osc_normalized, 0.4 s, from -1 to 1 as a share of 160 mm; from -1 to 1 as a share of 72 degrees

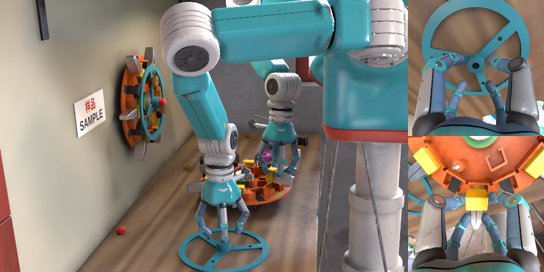R 240 -34 109, 6 12 -99, -96 -28 -9, 35, tips 0 -27 123, 30 0 123, 0 21 123, -20 0 123. L 336 198 50, -1 -1 -100, -96 -29 1, 50, tips 0 32 123, 32 0 124, 0 -31 123, -31 0 123. Base. Camera 98 1233 592, 24 -93 -29, -97 -24 -5

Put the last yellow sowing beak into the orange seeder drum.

[-0.003, -0.002, -0.015, 0.000, 0.000, 0.000, 0.69, 0.000, 0.000, 0.000, 0.000, 0.000, 0.000, -0.006, -0.003, -0.006, 0.000, 0.000, 0.000, 0.000, 0.000, 0.000, 0.000, 0.000, 0.000, 0.21, 0.000, 0.000, 0.000, 0.000, 0.000, 0.000, 0.000, 0.000, 0.000, 0.000, 0.000, 0.000, 0.000, 0.000, 0.000]
